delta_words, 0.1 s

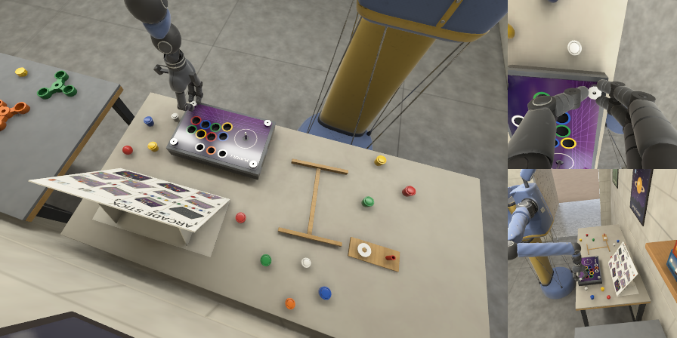R -236 683 563, 0 100 1, 28 -1 96, 12, tips 0 -18 176, 15 17 178, -15 17 178. Base. Camera 765, -1 92 40, 100 1 0

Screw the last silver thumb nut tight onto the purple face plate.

R left 1 away 1 cw 24 close 12t500508497i500495498m500492497 B500500500
